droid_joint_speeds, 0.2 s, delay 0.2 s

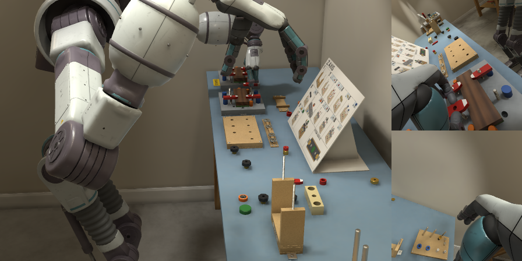R joints 32 70 34 117 69 -112 24, 470 -601 1352, 1 1 -100, 96 -26 1, 119, tips 21 -14 152, 30 130 154, 6 130 155. L joints 44 63 -28 71 103 -89 -96, 587 585 876, -1 0 -100, -1 100 0, 7, tips 25 -38 133, 27 -76 135, 9 -56 79. Torso joints 529. Base. Camera 331 -1613 1696, 0 91 -42, 100 -2 -3

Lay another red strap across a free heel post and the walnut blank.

[0.00, 0.00, 0.00, 0.00, 0.00, 0.00, 0.00, 0.00, 0.000, 0.000, 0.000, 0.000, 0.000, 0.000, 0.000, 0.000, 0.000, 0.01, -0.01, 0.00, -0.01, -0.01, 0.00, 0.00, 1.00, 0.000, 0.000, 0.000, 0.000, 0.000, 0.000, 0.000, 0.000, 0.000, 0.000, 0.000, 0.000, 0.00]
